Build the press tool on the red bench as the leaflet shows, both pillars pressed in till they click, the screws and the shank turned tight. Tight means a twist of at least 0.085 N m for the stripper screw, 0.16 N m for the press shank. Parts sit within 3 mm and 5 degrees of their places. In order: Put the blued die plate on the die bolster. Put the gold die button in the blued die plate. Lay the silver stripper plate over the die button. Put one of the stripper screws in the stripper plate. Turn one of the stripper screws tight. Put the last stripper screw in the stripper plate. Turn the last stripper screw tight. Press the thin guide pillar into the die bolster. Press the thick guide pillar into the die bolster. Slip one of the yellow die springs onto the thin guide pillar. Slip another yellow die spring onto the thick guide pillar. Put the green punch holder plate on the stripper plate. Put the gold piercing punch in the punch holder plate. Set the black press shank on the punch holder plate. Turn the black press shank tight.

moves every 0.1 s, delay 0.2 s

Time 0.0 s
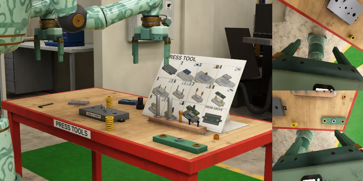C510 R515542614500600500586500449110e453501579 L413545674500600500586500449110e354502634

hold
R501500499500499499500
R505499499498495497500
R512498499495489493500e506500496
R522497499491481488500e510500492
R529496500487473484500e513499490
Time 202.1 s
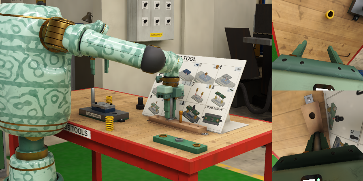C510 R536599659500600500572500569019e514535591 L455571769500600500428500431072e386523789

R495476502
R486476505
R473481511
R458486517
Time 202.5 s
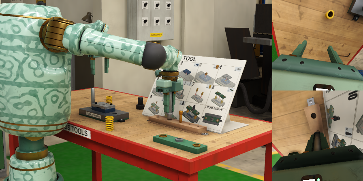C510 R534592660501600500572499569019e515532590 L456571769500600500428500431072e386523789

R447490522500500501500
R442493524
R441495524
R441496524
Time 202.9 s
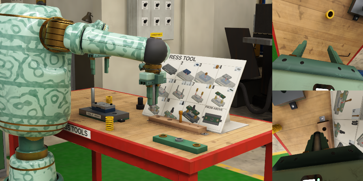C510 R516587668501600500572499569019e516528594 L455571769500600500428500431072e386523789

R443499523
R446502522500500500500e498504540
R456505518
R470509512
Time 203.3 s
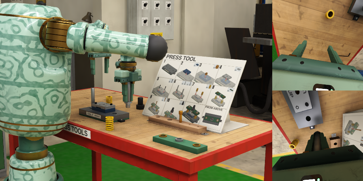C510 R491587678500600500572499569019e517527608 L455571769500600500428500431072e386523789

R483509506
R493504502
hold
hold
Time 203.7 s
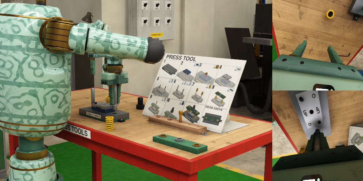C510 R479591682500600500572500569019e515530619 L455571769500600500428500431072e386523789

R500504499
R501510499
R501509500
R500504500
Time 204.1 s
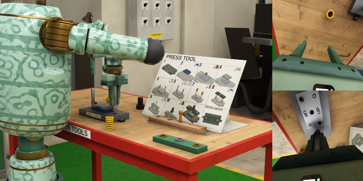C510 R479592682500600501572499569019e515531619 L455571769500600500428500431072e386523789

R499502500
R499502499
hold
hold
